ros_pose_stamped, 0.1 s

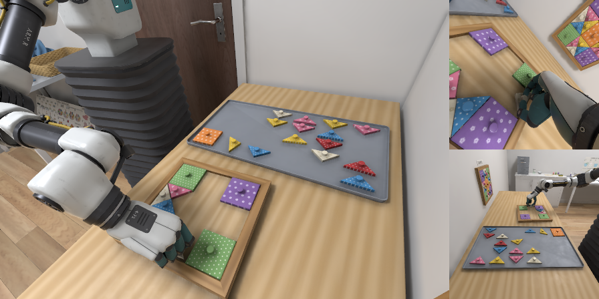R 445 -533 29, 0 0 -100, 100 8 0, 3, tips 17 33 107, 18 58 108, 7 44 70, -10 41 62, -21 40 56. Base. Camera 650 -672 440, -31 69 -65, 94 32 -11
pose: {position: {x: 0.4453, y: -0.5334, z: 0.0289}, orientation: {x: -0.677, y: -0.736, z: 0.000, w: 0.003}}
gripper: {position: 0.0032}
thumb: {thumb_x: 0.0173, thumb_y: 0.0326, thumb_z: 0.1066}
index: {index_x: 0.0183, index_y: 0.0578, index_z: 0.1079}
middle: {middle_x: 0.0068, middle_y: 0.0438, middle_z: 0.0695}
ring: {ring_x: -0.0096, ring_y: 0.0410, ring_z: 0.0618}
little: {little_x: -0.0213, little_y: 0.0402, little_z: 0.0557}
base: {forward: 0.0000, left: 0.0000, turn_left: 0.000}

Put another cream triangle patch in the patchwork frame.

pose: {position: {x: 0.4450, y: -0.5347, z: 0.0233}, orientation: {x: -0.677, y: -0.736, z: 0.000, w: 0.002}}
gripper: {position: 0.0013}
thumb: {thumb_x: 0.0174, thumb_y: 0.0330, thumb_z: 0.1056}
index: {index_x: 0.0183, index_y: 0.0553, index_z: 0.1067}
middle: {middle_x: 0.0067, middle_y: 0.0439, middle_z: 0.0699}
ring: {ring_x: -0.0097, ring_y: 0.0407, ring_z: 0.0617}
little: {little_x: -0.0208, little_y: 0.0402, little_z: 0.0561}
